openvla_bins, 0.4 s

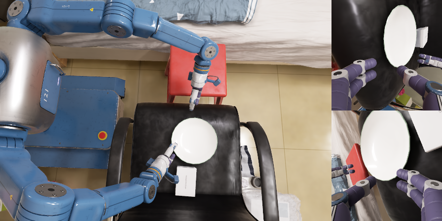R 26 159 927, 42 -38 82, -32 78 53, 35, tips 0 -27 146, 12 25 147, -12 25 147. L 113 -28 969, -14 83 54, -27 49 -83, 35, tips 0 26 145, 12 -26 146, -12 -26 146. Camera 1475, -1 -24 -97

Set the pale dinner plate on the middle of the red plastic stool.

129 132 130 130 128 137 71 128 128 128 128 128 128 128 128 128 134 133 126 128 131 126 72 128 128 128 128 128 128 128 128 128
